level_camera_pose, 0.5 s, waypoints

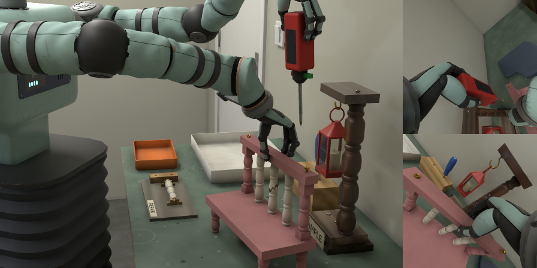R 158 372 1051, 0 100 0, 94 0 33, 23, tips 16 20 105, 18 55 106, 4 56 106. L 182 116 1002, 11 99 1, -66 7 75, 36, tips 8 -12 104, 17 -60 105, 3 -62 105. Base. Camera 1415, 0 30 96, 100 0 0
R539593513500600500594500533023t500500500i500500500m500500500 L546529501511599501434507575036t500500500i500500500m500500500 B500500500

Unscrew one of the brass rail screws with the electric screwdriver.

R539593513500600500593500536008t498517495i500489497m499494498 L539529527514599502430508571021t504474494i500516495m501510497 B500501500
